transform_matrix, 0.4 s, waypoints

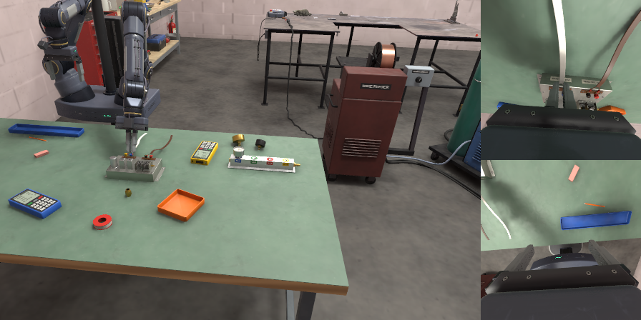R 376 30 260, 0 0 -100, 0 -100 0, 110. L 554 332 55, 49 2 -87, -3 100 0, 8. Base. Camera 1637 841 697, -85 -7 -52, -10 99 3
right matrix: 1.000 0.001 -0.001 0.376 0.001 -1.000 -0.002 0.030 -0.001 0.002 -1.000 0.260; gripper: 0.110
left matrix: -0.873 -0.029 0.487 0.554 -0.025 1.000 0.015 0.332 -0.487 0.001 -0.873 0.055; gripper: 0.008
base: 0.000 0.000 0.000

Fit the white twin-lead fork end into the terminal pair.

right matrix: 1.000 0.000 -0.001 0.376 0.000 -1.000 -0.003 0.030 -0.001 0.003 -1.000 0.260
left matrix: -0.873 -0.027 0.487 0.558 -0.024 1.000 0.013 0.331 -0.488 -0.001 -0.873 0.055; gripper: 0.000
